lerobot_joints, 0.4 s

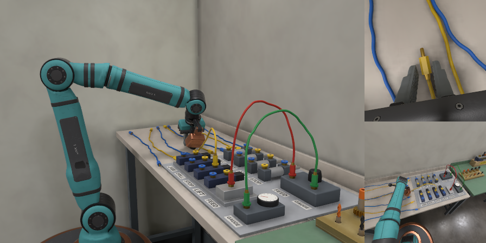R joints -13 -15 124 28 75 77, 446 189 25, -14 43 -89, 95 31 0, 24. Camera 443 -1340 453, -2 98 -21, 100 1 -2
{"j1.pos": -12.6, "j2.pos": -14.8, "j3.pos": 123.9, "j4.pos": 27.8, "j5.pos": 75.3, "j6.pos": 76.6, "grip.pos": 22}

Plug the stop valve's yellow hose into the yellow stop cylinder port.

{"j1.pos": -13.1, "j2.pos": -14.6, "j3.pos": 124.7, "j4.pos": 28.0, "j5.pos": 74.2, "j6.pos": 76.6, "grip.pos": 22}
